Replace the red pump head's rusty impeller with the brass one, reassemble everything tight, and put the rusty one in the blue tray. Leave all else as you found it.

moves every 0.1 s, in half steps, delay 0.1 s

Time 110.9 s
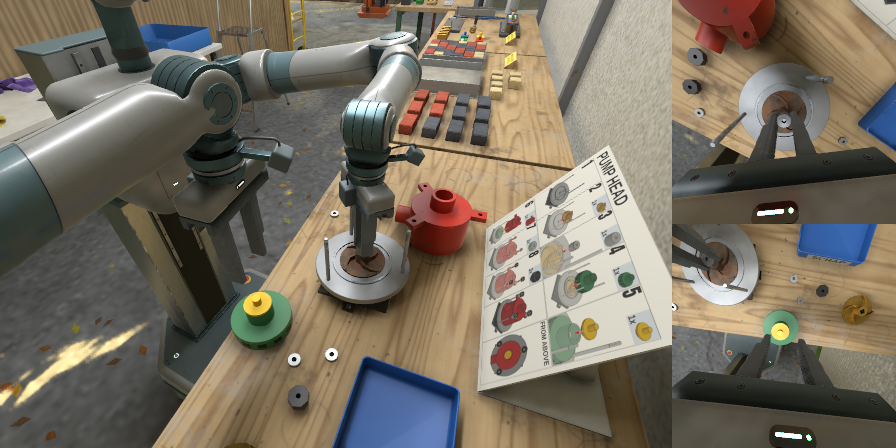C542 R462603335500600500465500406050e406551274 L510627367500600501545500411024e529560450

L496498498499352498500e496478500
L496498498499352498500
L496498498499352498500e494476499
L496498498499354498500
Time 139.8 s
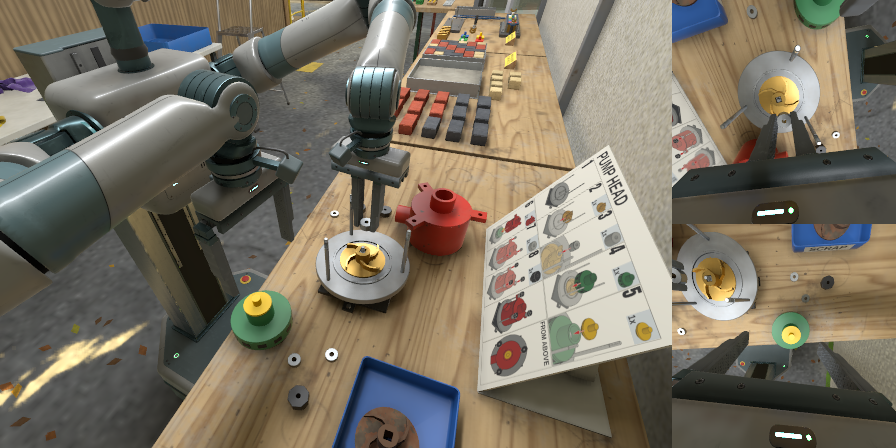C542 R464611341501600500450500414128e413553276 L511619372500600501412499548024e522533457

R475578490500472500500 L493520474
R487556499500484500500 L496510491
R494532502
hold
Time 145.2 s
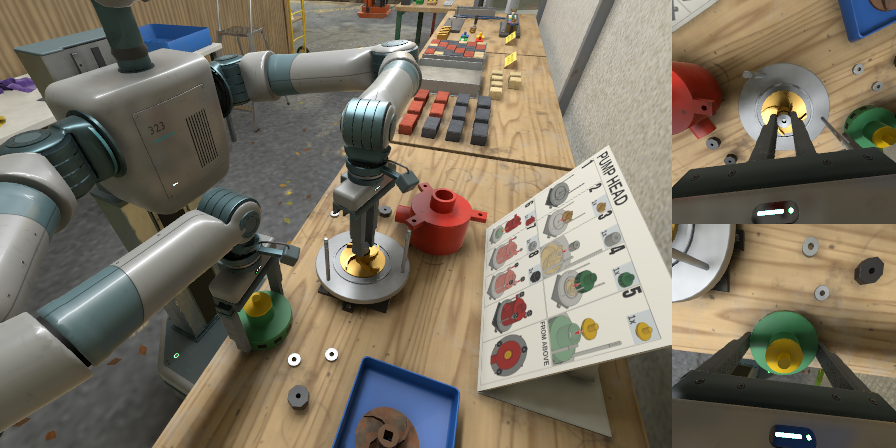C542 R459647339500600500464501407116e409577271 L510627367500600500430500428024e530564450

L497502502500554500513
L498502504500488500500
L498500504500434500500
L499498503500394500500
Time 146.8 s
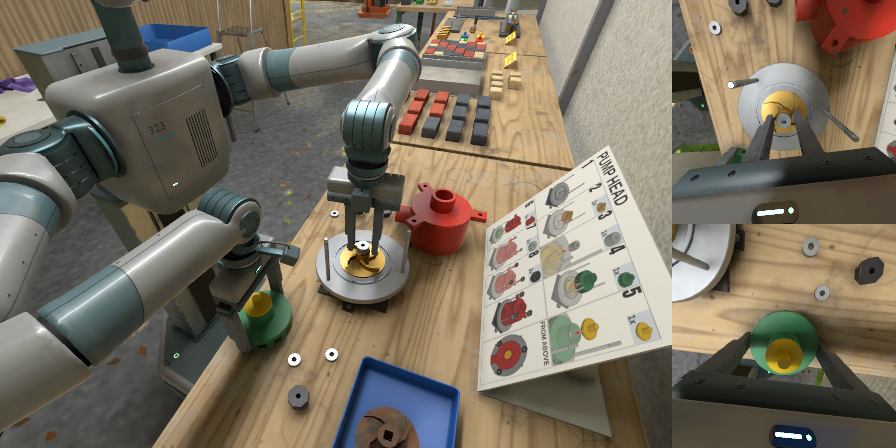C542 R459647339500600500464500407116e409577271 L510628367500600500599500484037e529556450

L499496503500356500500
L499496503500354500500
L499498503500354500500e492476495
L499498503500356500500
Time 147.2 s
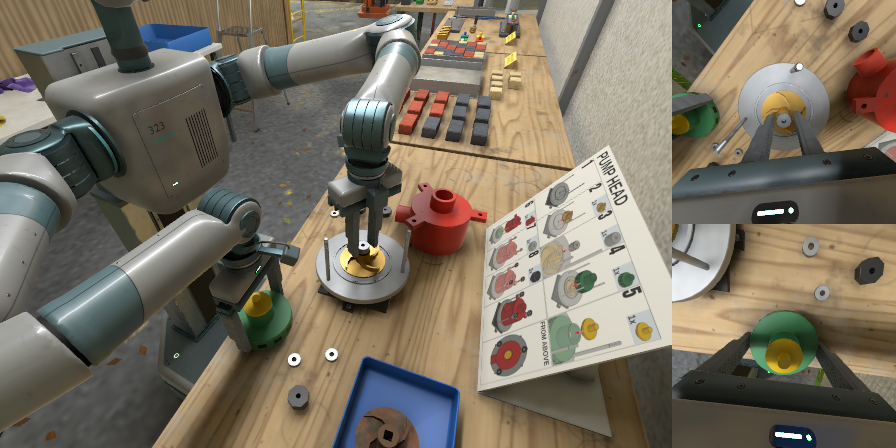C542 R459647339500600500464500407116e409577271 L510627367500600500578500563037e527552450

L499498503500356500500
L498498504500356500500e491472497
L499498503500354500500
L499496503500360500500
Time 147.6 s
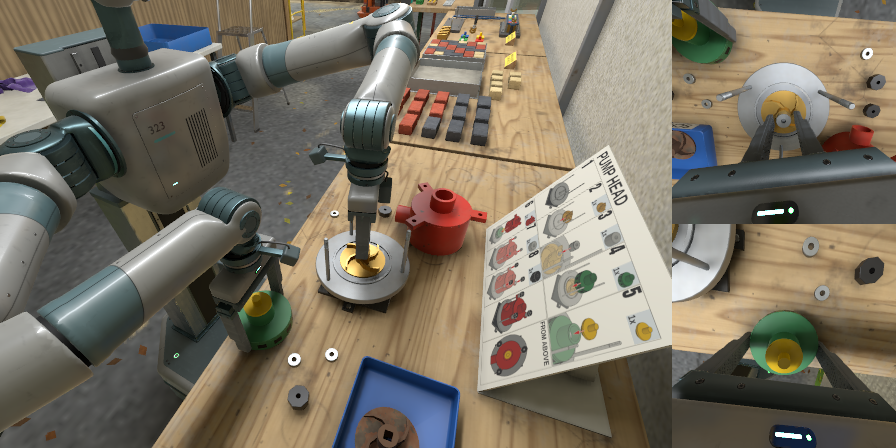C542 R459647339500600500464501407116e409577271 L510627367500600500504500600037e526547450

L498498501500398500500e491478497
L499498503499444498463
hold
hold
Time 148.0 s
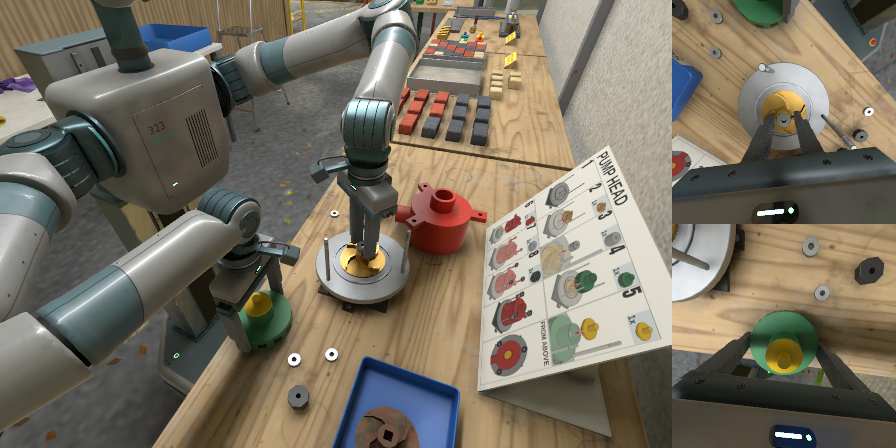C542 R459647339500600500464500407116e409577271 L510627367500600500451500587025e524543449

hold
L498498504500500500500
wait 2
R499492503 L498498504500546500500
R499484503 L498498504500594500500
R501466502 L498498504500630500500e513536501
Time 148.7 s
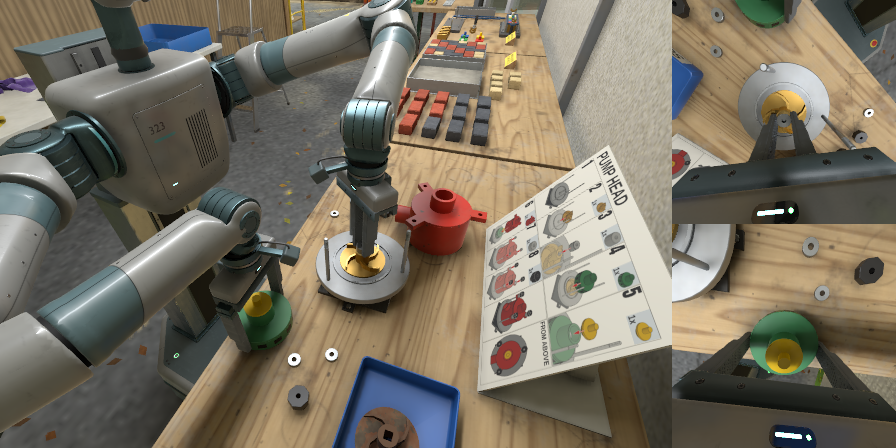C542 R459647339500600501464501407116e409577271 L510627367500600500455500589024e524543449

R501448502 L498498504500642500500
R502426499 L498498504500644500500e510532501
R503408498 L498498504500646500500
R506390494e496436505 L498498504501646502500
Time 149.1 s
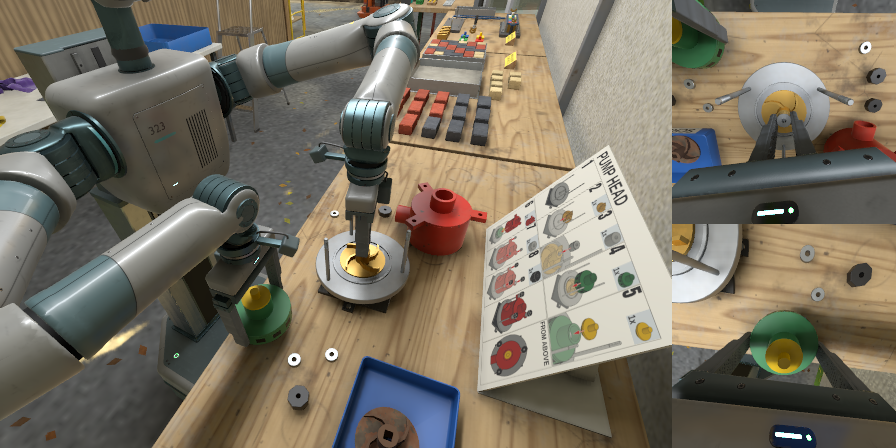C542 R460640339500600501464501407116e408573271 L510627367500600500531500595024e526548450

R507376493e499430510 L498498504501646502500
R507372493e497428509 L498498504500646500500
R506378494e498436511 L499498506500644500500
R506394494e497446509 L499498506500644500500
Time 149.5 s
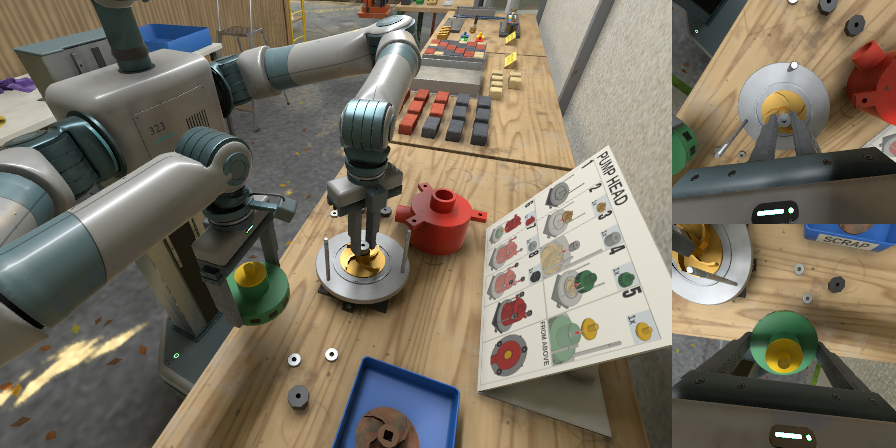C542 R461621337500600501464501407116e407562272 L510627367500600500592500539024e528553450

R504412495e503458512 L499498506500644500500
R503432498e504468509 L499498506502646499500
R503452501e505478508 L499498506502646499500
R501468502 L500498504502646499500
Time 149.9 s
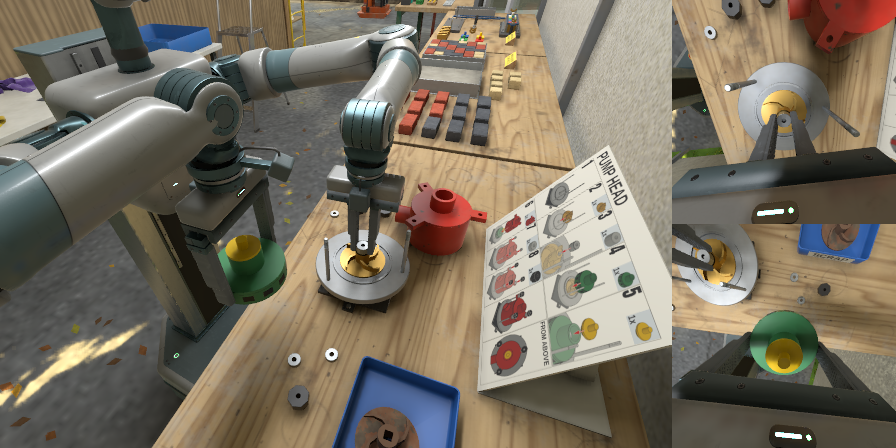C542 R462605336500600501464501407116e406553273 L510628367500600500590500457024e529557451

L500498504500644500500e502520496
L500498504500644500500
R499496503 L500498504502644499500
L500498504500646500500e502518496
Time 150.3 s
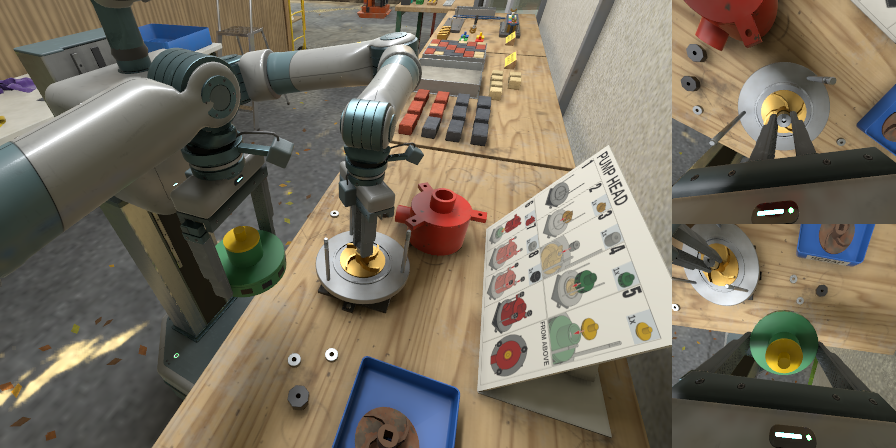C542 R462602335500600501464501407116e406551274 L510628367500600500528500404024e529561450

L500498504500646500500
L500498504500646500500
L499498503500644500500
L499498503500640500500e501512497
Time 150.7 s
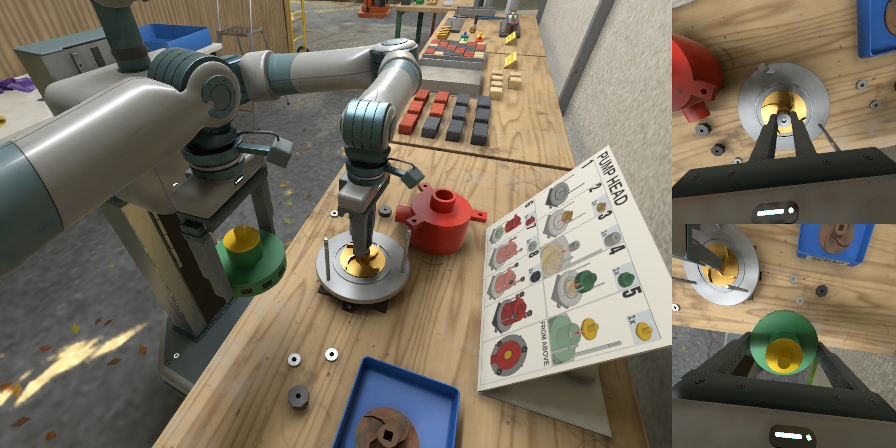C542 R462602335500600501464501407116e406551274 L510628367500600500446500416024e530564450

L499498503500602500500
L499498503500552500513
L499498503500486500500
L499498503500434500500
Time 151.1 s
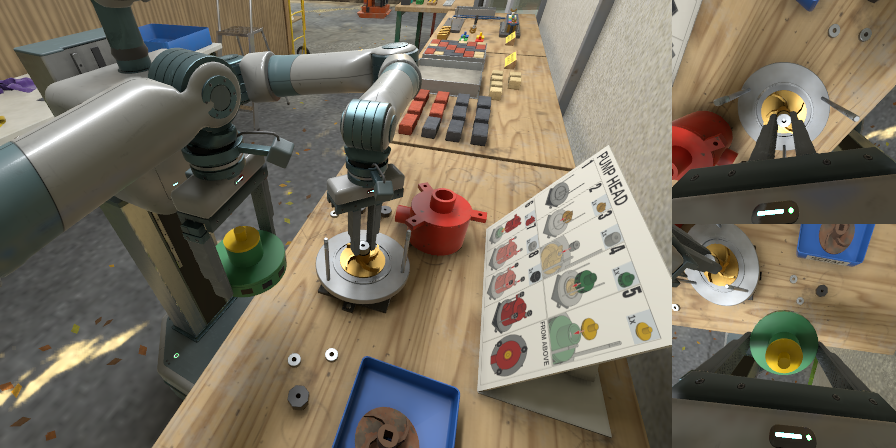C542 R462602335500600501464501407116e406551274 L510628367500600500407500464029e530565450

L499498503500392500500
L498498504500370500500
L498498504499360498500e498486501
L498498504500356500500
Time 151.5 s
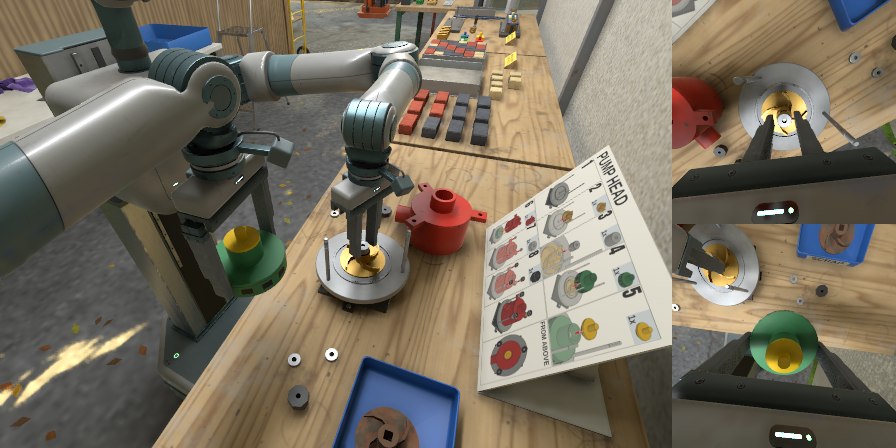C542 R462602335500600501464501407116e406551274 L510628367500600500435500424037e530564450

L499498503500356500500
L499498503500356500500e496480498
L499498503500356500500
L498498501500354500500
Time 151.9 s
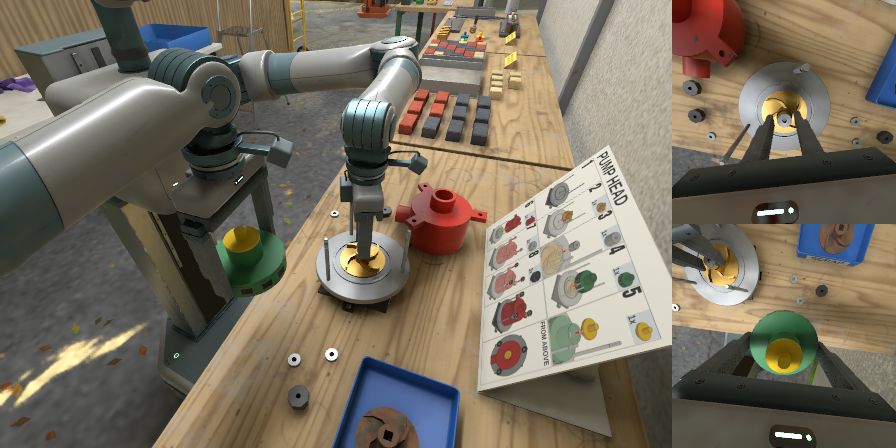C542 R462602335500600501464501407116e406551274 L510628368500600500513500401037e529562450

L498498501500354500500
L499498503500354500500e495480496
L499498503500356500500
L499498503500356500500
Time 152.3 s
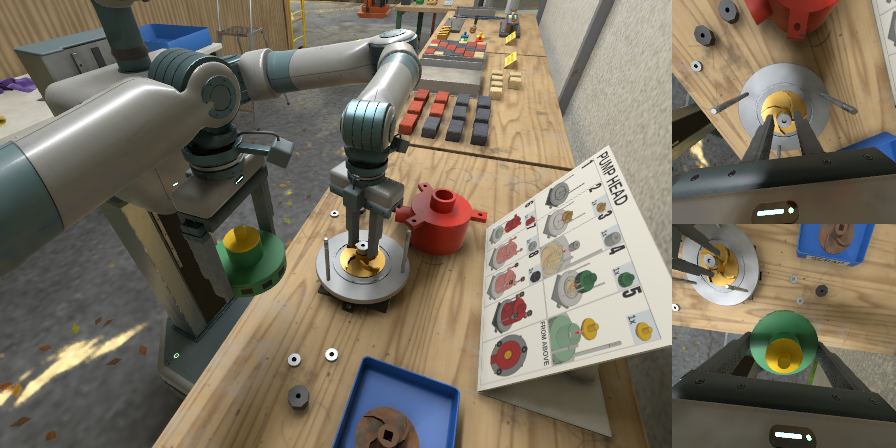C542 R462602335500600501464501407116e406551274 L510628367500600500583500445037e529558450

L498498504500356500500e494478499
L499498503500356500500
L499498503500356500500
L498498501500354500500e492476495
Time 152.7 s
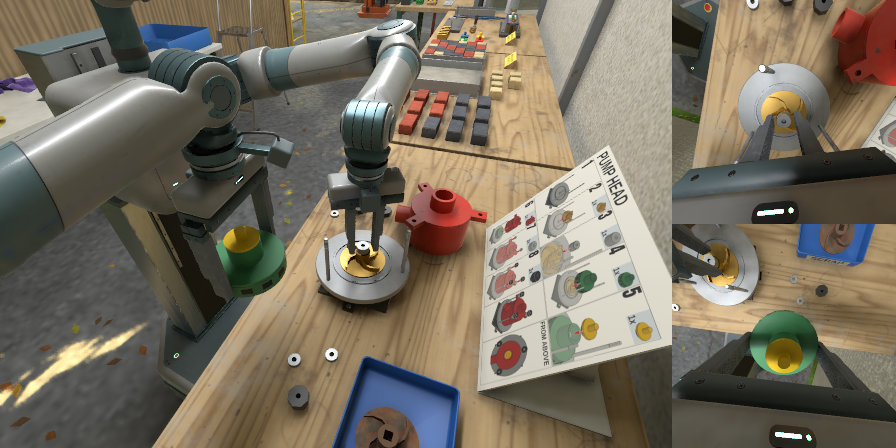C542 R462602335500600501464501407116e406551274 L510628368500600500597500525037e528554450

L498498501500354500500
L499498503500354500500
L499496503500356500500e492474498
L499498506500356500500
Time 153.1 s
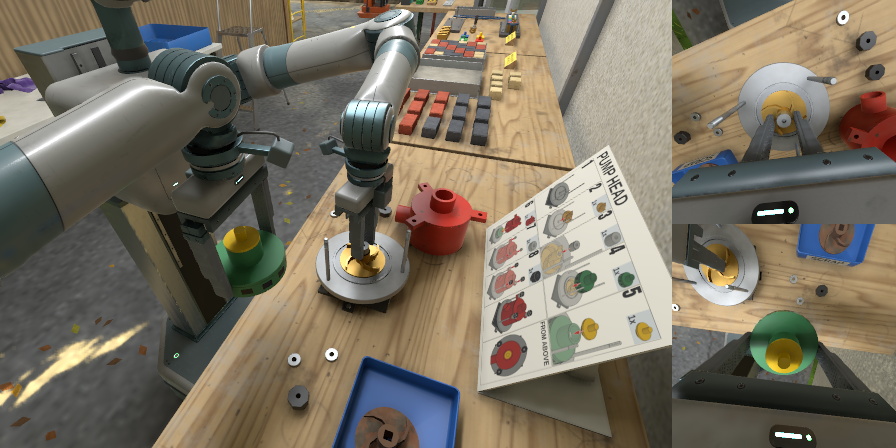C542 R462602335500600501464501407116e406551274 L510628367500600500545500590037e527550450

L499496503499360498500
L498498504500398500500e493482497
L498498501500444500463
L499498503500480500500
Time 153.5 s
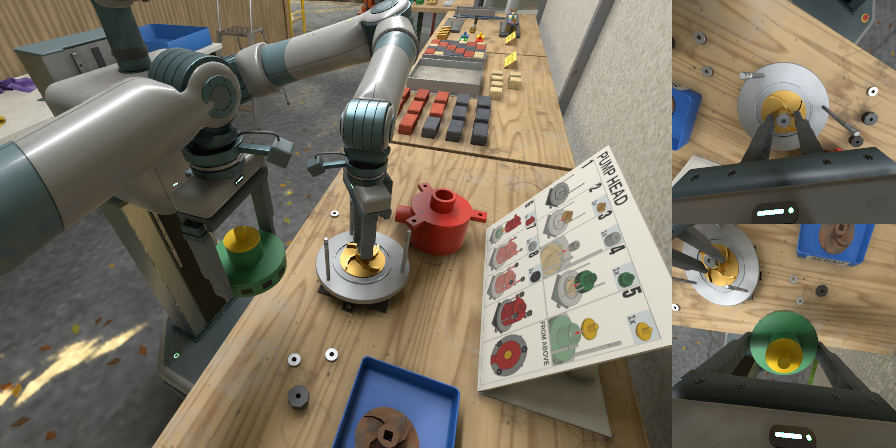C542 R462602335500600501464501407116e406551274 L510628367500600500468500595037e525545450

hold
hold
hold
hold
L498498504500546500500
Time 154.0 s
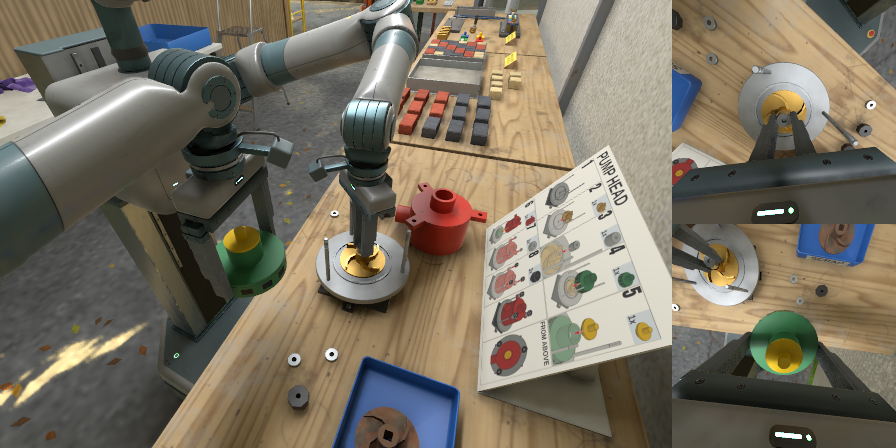C542 R462602335500600501464501407116e406551274 L510628367500600501460500592024e525544450

L498498504498594501500e508524502
L498498504498630501500
L498498504500642500500
L498498504500646500500e511534502
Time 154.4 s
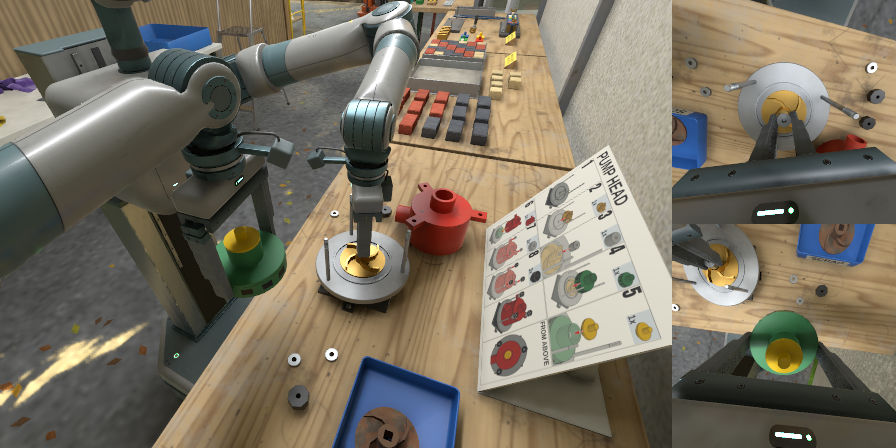C542 R462602335500600501464501407116e406551274 L510628367500600500510500600024e526547450

L498498504500646500500
L498498504500646500500e508530497
L498498504500646500500
L498498504500646500500e507528500
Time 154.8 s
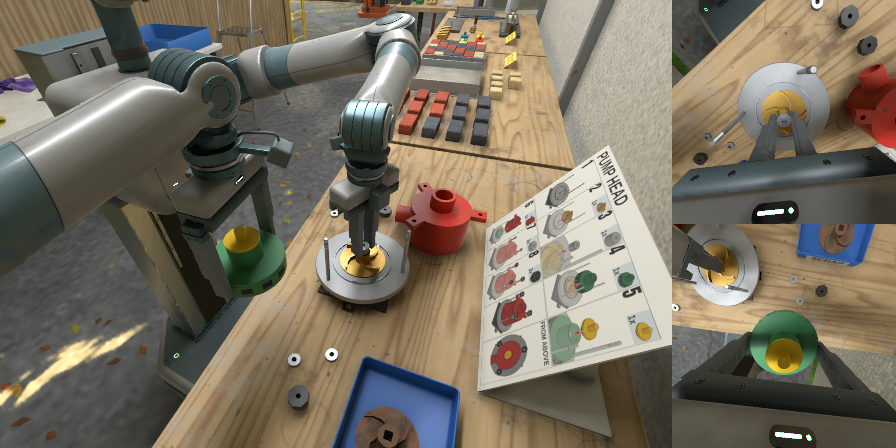C542 R462602335500600501464501407116e406551274 L510628367500600500581500559024e527552450

L499498506500646500500
L499498506501646502500
L499498506501646502500e505528497
L499498506501646502500
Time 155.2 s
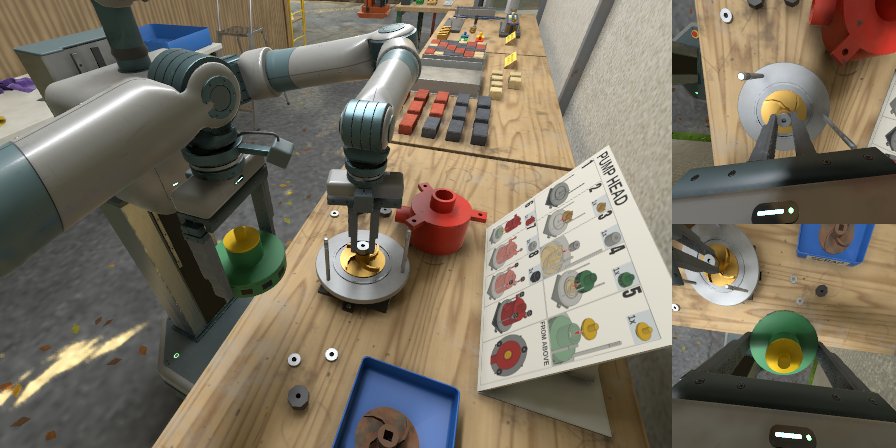C542 R462602335500600501464501407116e406551274 L510628367500600500598500478024e528556450

L500498504500646500500e503520498
L500498504500646500500
L500498504500646500500
L500498504500646500500e502520496
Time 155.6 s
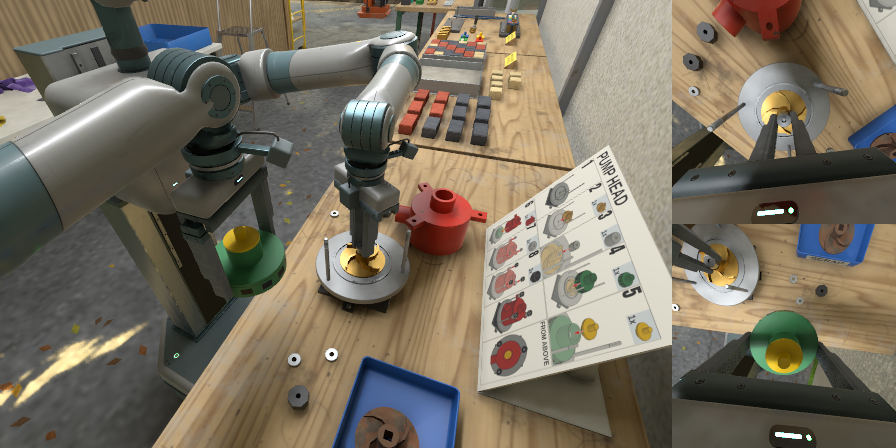C542 R462602335500600501464501407116e406551274 L510628367500600500548500412024e529560450

L500498504500644500500
L500498504500644500500
L500498504500646500500e501518494
L500498504502638499500
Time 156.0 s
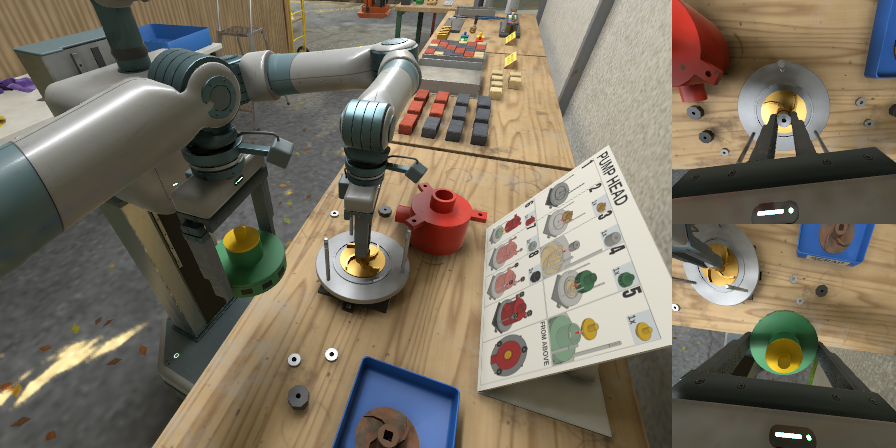C542 R462602335500600501464501407116e406551274 L510628367500600500466500406024e530563450

L499498503502598499500
L499498503500546500513
L499498503500480500500
L499498503502428499500e498492497
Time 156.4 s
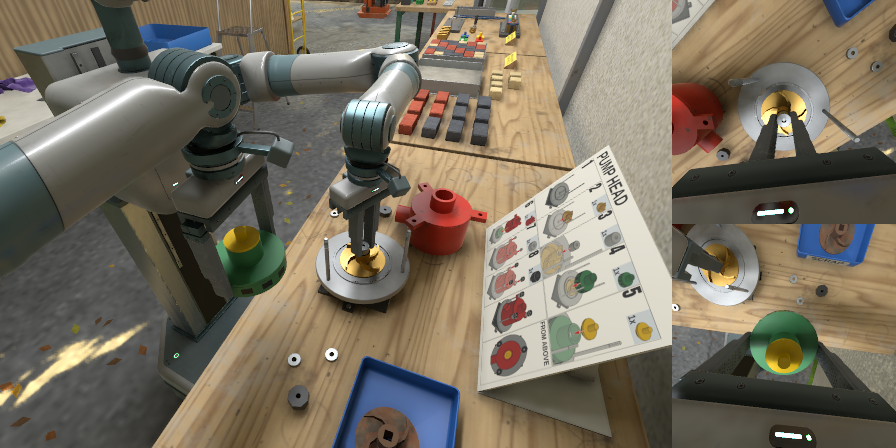C542 R462602335500600501464501407116e406551274 L510628367500600500424500435036e530565450

L499498503502390499500
L499498503500370500500e497482499
L499498503500360500500
L499498503500356500500
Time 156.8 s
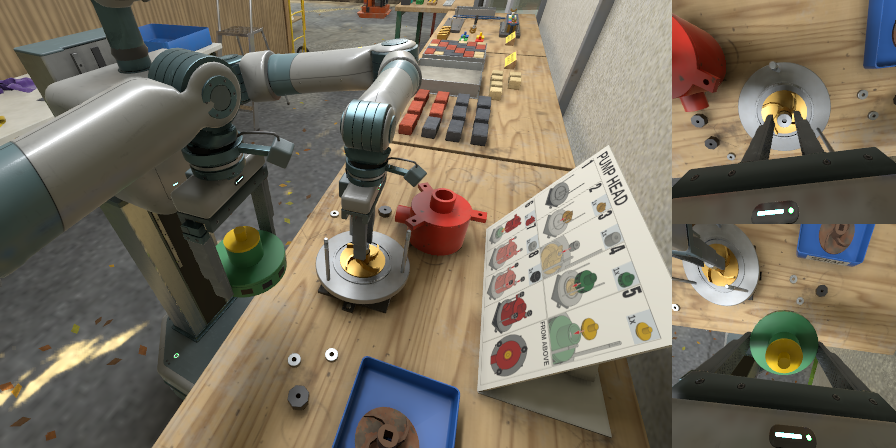C542 R462602335500600501464501407116e406551274 L510628367500600500476500403037e530563450

L499498503500356500500
L497498502500356500500e496482498
L497498502500356500500
L498498504500354500500
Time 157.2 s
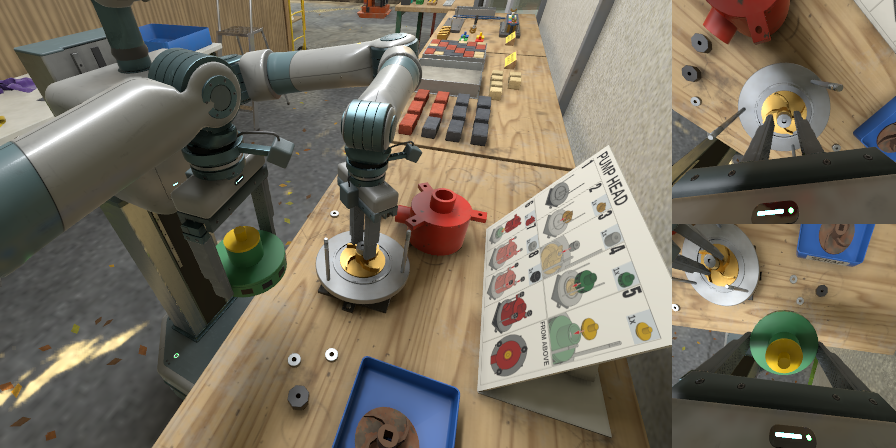C542 R462602335500600501464501407116e406551274 L510628367500600500557500418037e529561450

L499498503500354500500e495480496
L499498503500354500500
L499498503500356500500
L499498503500356500500e494478499
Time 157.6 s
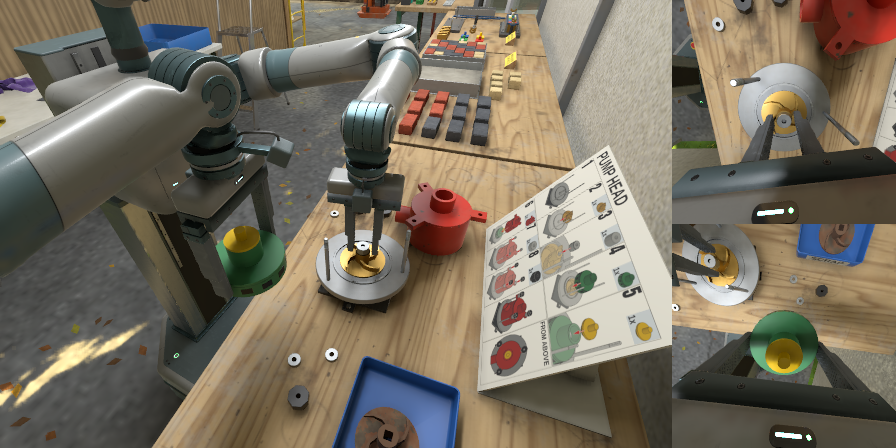C542 R462602335500600501464501407116e406551274 L510628367500600500599500488037e529557450

L499498503500356500500
L499498503500354500500
L498496501500354500500
L499498503500354500500e491474494
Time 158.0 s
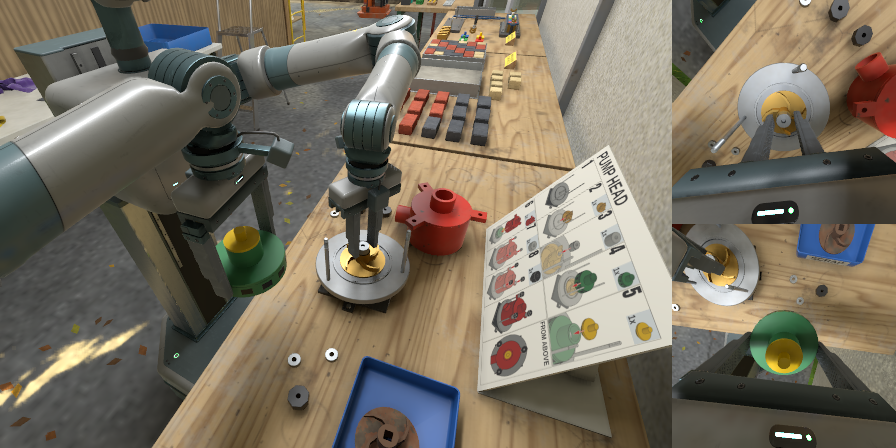C542 R462602335500600501464501407116e406551274 L510628367500600500575500567037e528553450

L499498503500356500500
L499498503500356500500
L498498504500356500500e491472497
L499498503500354500500
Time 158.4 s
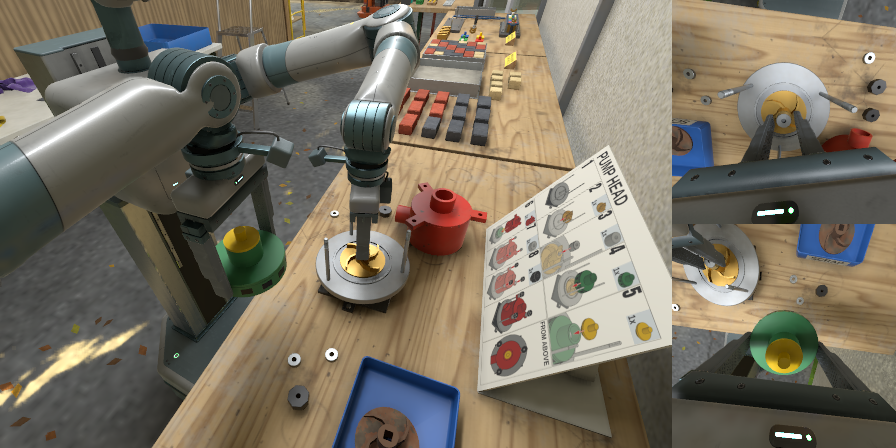C542 R462602335500600501464501407116e406551274 L510628367500600500500500600037e526548450

L498498504500362500500
L499498503499402498500
L498498501499448498463
L499498503
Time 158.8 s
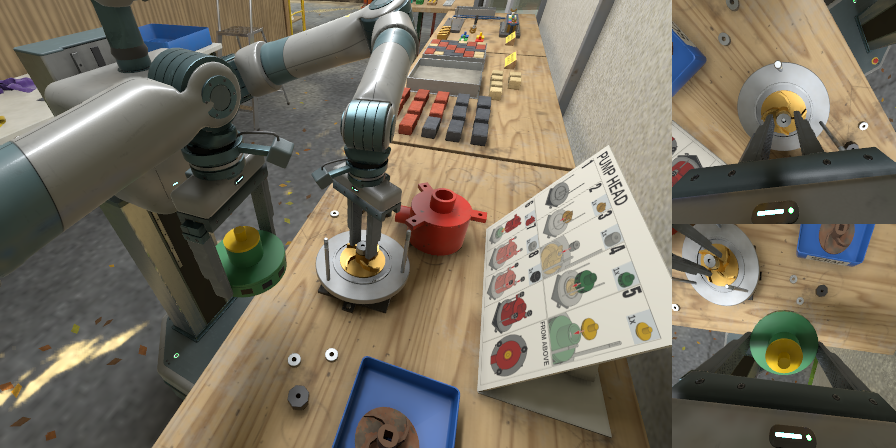C542 R462602335500600501464501407116e406551274 L510628367500600500434500575036e524543450

hold
hold
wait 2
L498498504500548500500e503512498
L498498504500596500500
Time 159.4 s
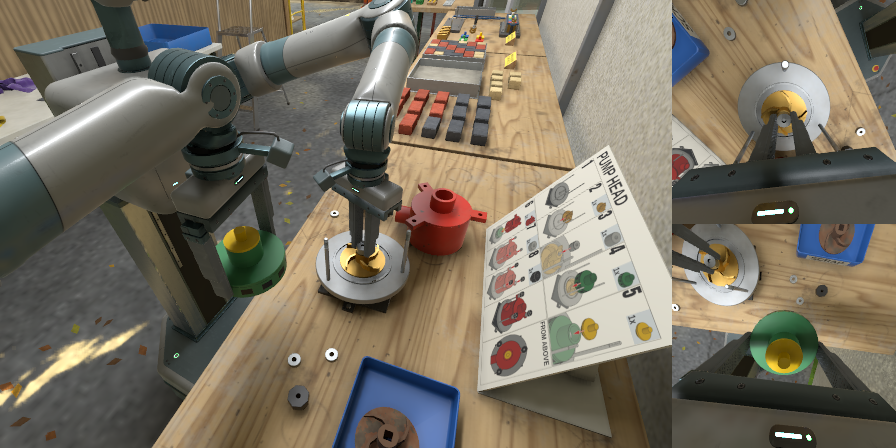C542 R462602335500600501464501407116e406551274 L510628367500600500431500573024e524543449

L498498504500632500500
L498498504500642500500e511534498
L498498504500644500500
L498498504500646500500
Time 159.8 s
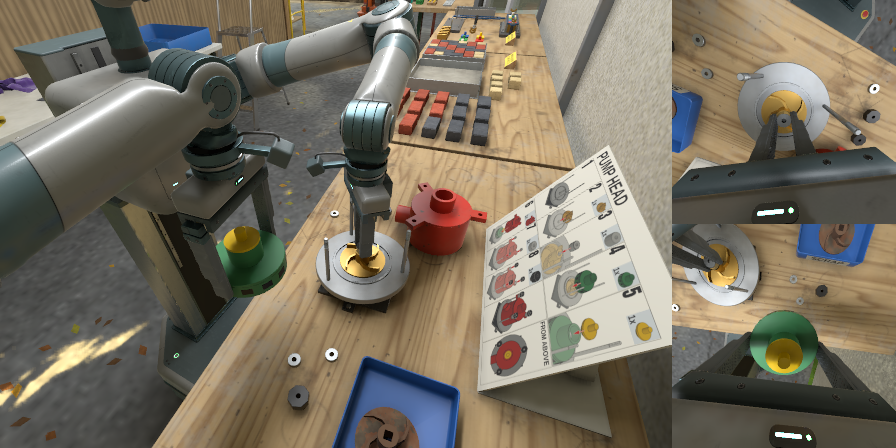C542 R462602335500600501464501407116e406551274 L510628367500600500488500599024e526547450

L498498504500646500500e509532499
L498498504501646502500
L498498504501646502500
L498498504500646500500e506528498
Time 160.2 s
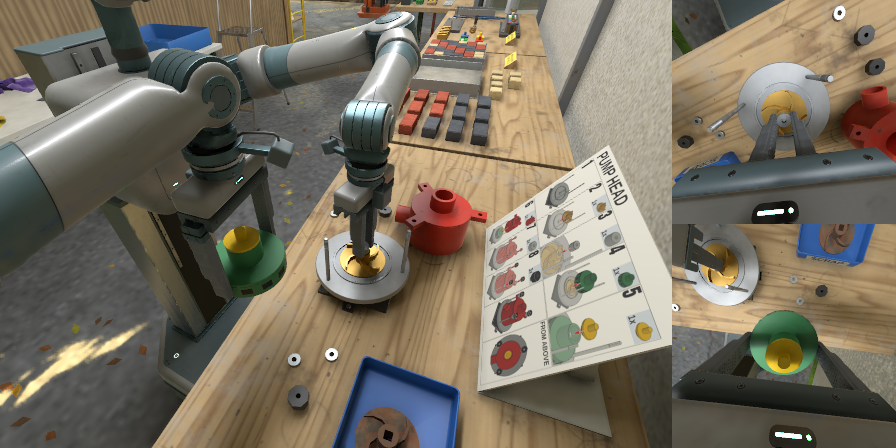C542 R462602335500600501464501407116e406551274 L510628367500600500566500575024e527552450

L499498506500648500500
L499498506500648500500
L499498506500646500500e504524495
L499498506502646499500
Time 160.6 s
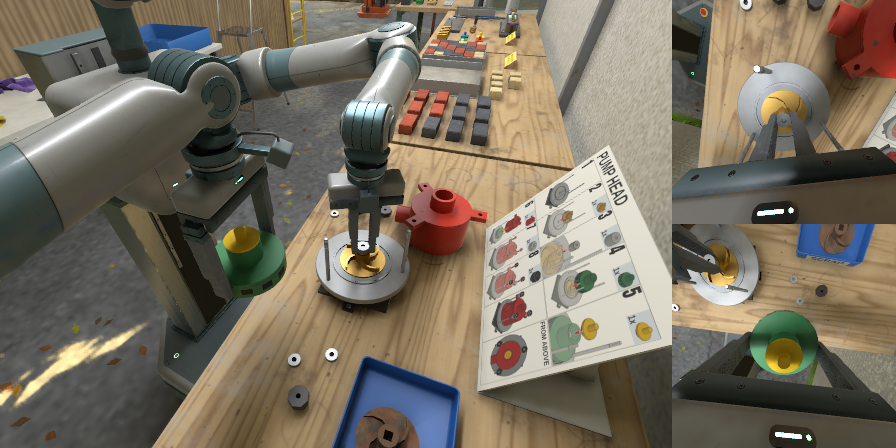C542 R462602335500600501464501407116e406551274 L510628367500600500600500498024e528556451

L500498504502646499500
L500498504502646499500e503524493
L500498504502646499500
L500498504500646500500e502518496
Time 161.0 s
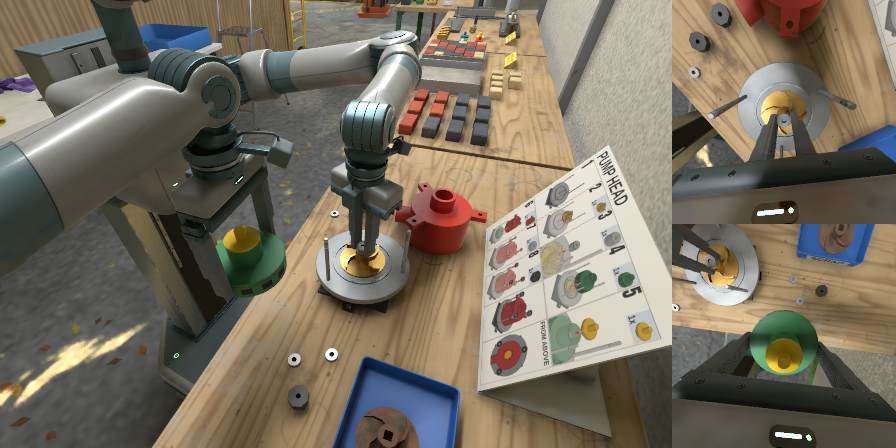C542 R462602335500600501464501407116e406551274 L510628367500600500564500424024e529560450

L500498504500646500500
L500498504500646500500
L500498504500646500500e500514493
L500498504500646500500
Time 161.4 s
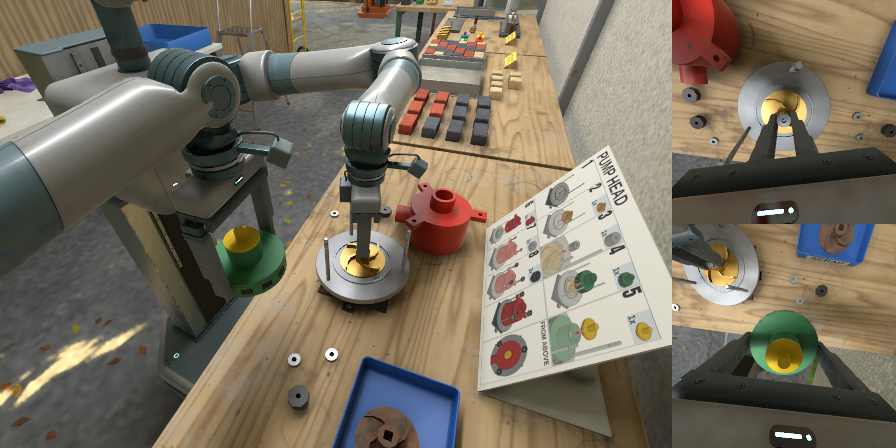C542 R462602335500600501464501407116e406551274 L510628367500600500485500401024e530563450

L499498503500648500500
L499498503500640500500
L498498504500604500500
hold
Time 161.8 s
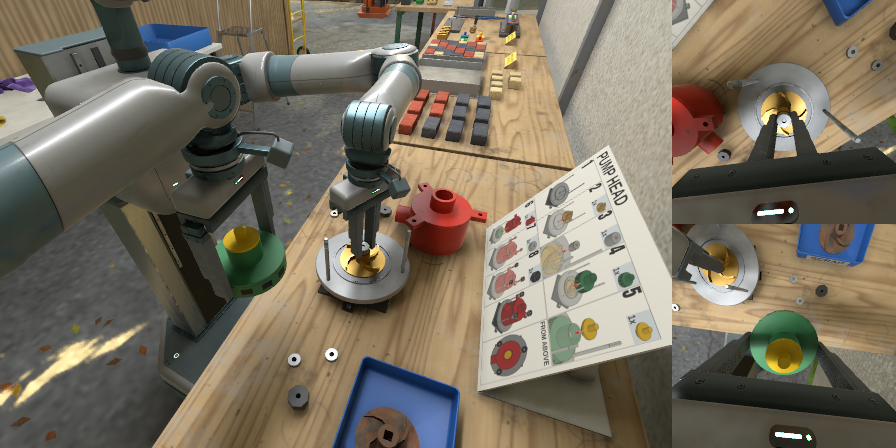C542 R462602335500600501464501407116e406551274 L510628367500600500417500444026e530566450

L499498503499524498500
hold
hold
hold
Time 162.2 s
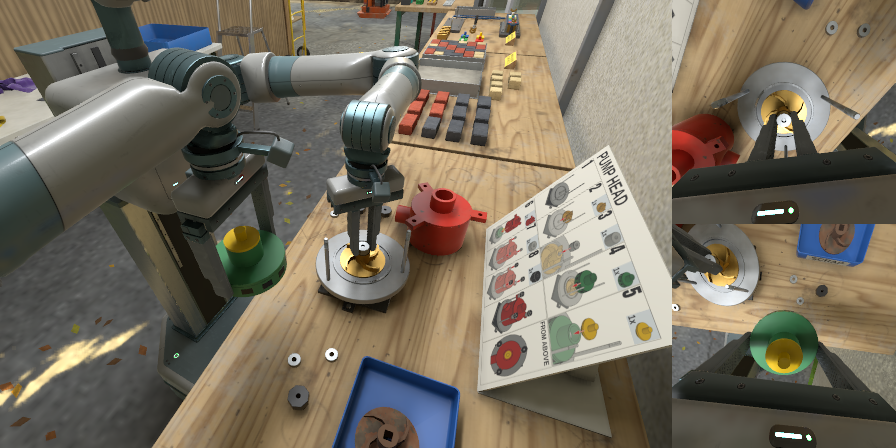C542 R462602335500600501464501407116e406551274 L510628367500600500406500467026e530567450

L499498503500500500515
hold
hold
hold
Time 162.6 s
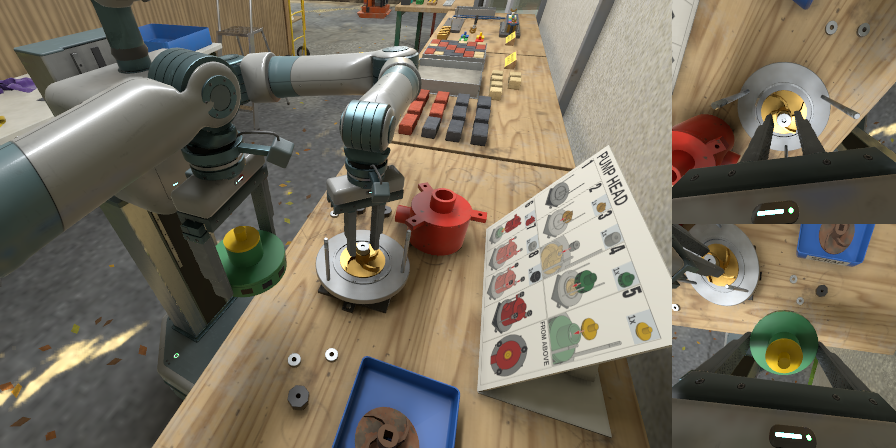C542 R462602335500600501464501407116e406551274 L510628367500600500406500467041e530567450

L499494503
L499484503e498484501
L500466504500492500500e498476504
L503448505500476500500
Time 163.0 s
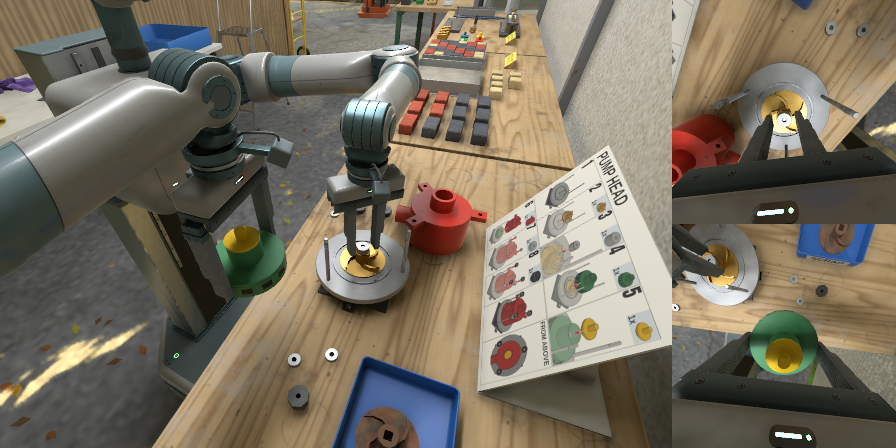C542 R462602335500600501464501407116e406551274 L510627367500600500406500467041e530566450

L509440511500448500511
L518444517500414500500
L527454523500386500511e500464526
L535464528500368500500e501464531
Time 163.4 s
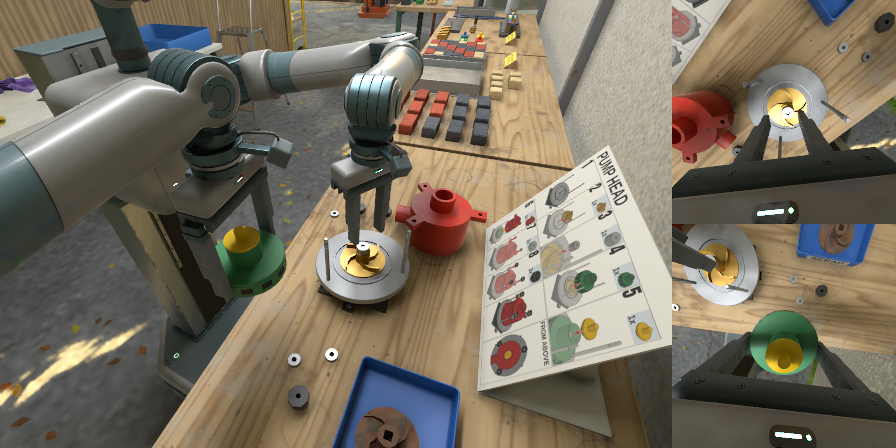C542 R462602335500600501464501407116e406551274 L512618369500600500422500437062e529560451

L540472529500358500511e501466535
L542478532500356500500e501472535
L545482533500354500500e501476535
L545486533500354500500e501478535
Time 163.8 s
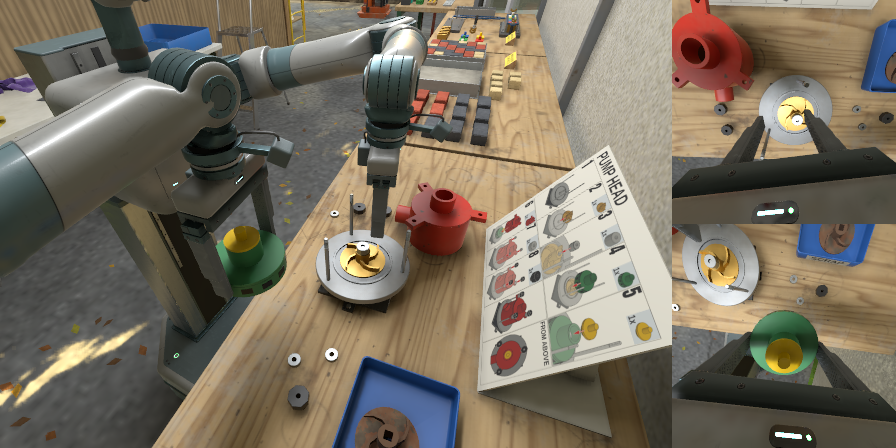C542 R462602335500600501464501407116e406551274 L519613374500600500493500400074e529554457

L545488533499354498500e501480531
L546492534502354499500e501482531
R500496504 L546494534502354499500e500482529
R506492506 L546496534500354500500e499482532
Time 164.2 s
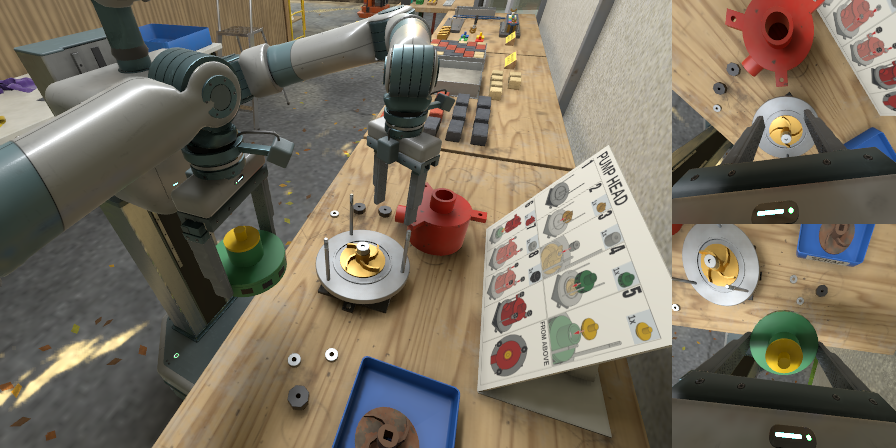C542 R462602335500600501464501407116e406551274 L527612379500600500571500429074e530550463

R516486514 L546496534500354500500e498482530
R529478522 L546496534500354500500e498484530
R544468536 L546498534500354500500e497484525
R560460545 L546500534500356500500e498486523
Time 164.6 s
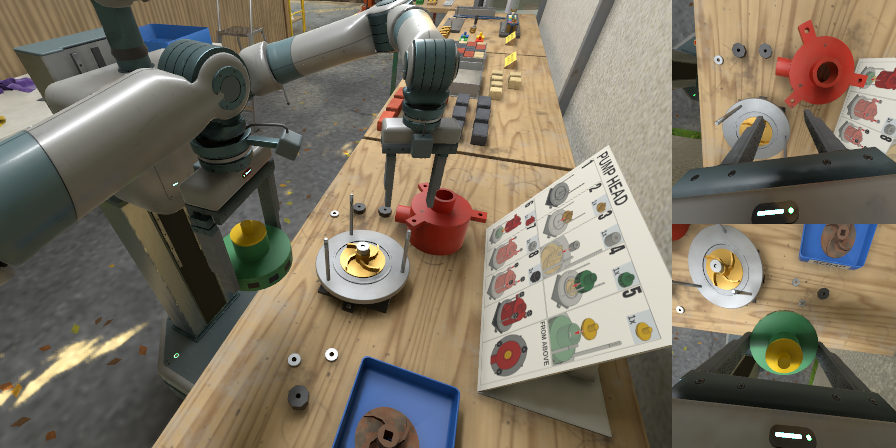C542 R466599338500600501464501407116e409550275 L535612384500600500600500507074e529546469

R577456557 L546500534500356500500e497486521
R593454566 L546502534500354500500e496486519
R607460574 L545502533502354499500e495486518
R616468580 L545502533502354499500e495486515
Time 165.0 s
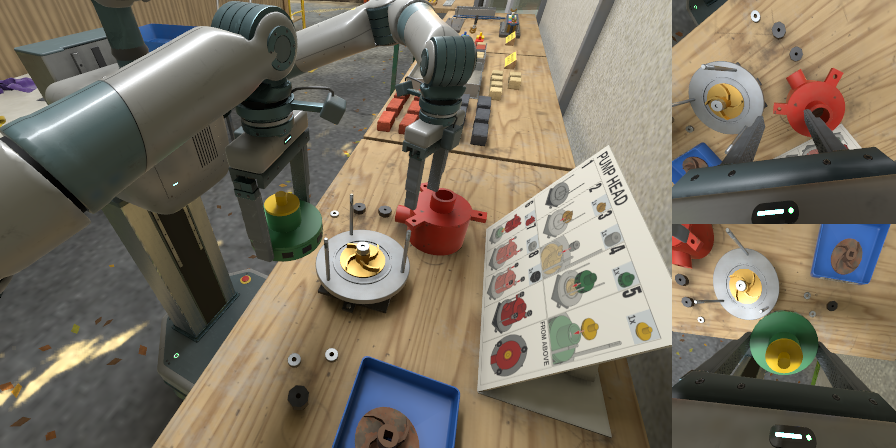C542 R479593347499600501464500407116e422545283 L543612390500600500561500580074e529543474

R616486580 L543502534500358500500e496488517
R609508577 L542502532499362498500e497488514
R594534568 L540504529499374498500e498492511
R578562554 L536504527500392500500e498494508
